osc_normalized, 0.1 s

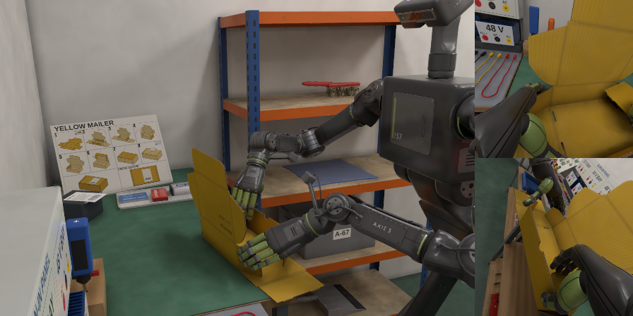R 485 -185 65, 14 -2 -99, 53 85 5, 45, tips 15 17 124, 21 76 125, 4 77 126, -13 78 122, -28 79 109. L 505 18 56, 16 -69 -71, -97 -25 3, 96, tips 15 32 111, 21 -125 111, 4 -126 112, -13 -126 109, -29 -120 89. Base. Camera 820 932 556, -25 -93 -27, -96 26 -3

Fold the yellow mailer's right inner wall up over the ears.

[0.000, 0.000, 0.000, 0.000, 0.000, 0.000, 0.06, 0.000, 0.000, 0.000, 0.000, 0.000, 0.000, 0.000, 0.000, 0.000, 0.000, 0.000, 0.000, 0.000, 0.000, 0.000, 0.002, -0.018, -0.002, 0.000, -0.006, 0.004, -1.00, 0.000, 0.000, 0.000, 0.000, 0.000, 0.000, 0.000, 0.000, 0.000, 0.000, 0.000, 0.000, 0.000, 0.000, 0.000, 0.000, 0.000, 0.000]
